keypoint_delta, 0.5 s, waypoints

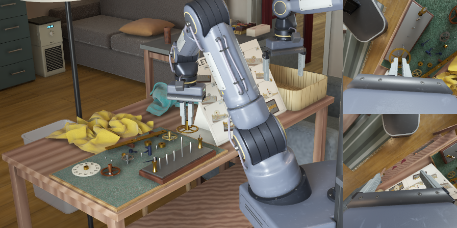R 341 584 1760, 0 100 0, -96 0 -28, 110. L 25 686 1644, 0 100 0, -95 0 32, 10. Base. Camera 1632, -1 37 93, 100 4 0

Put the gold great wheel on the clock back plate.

R500500500 L507537508512500498492500504 B500500500
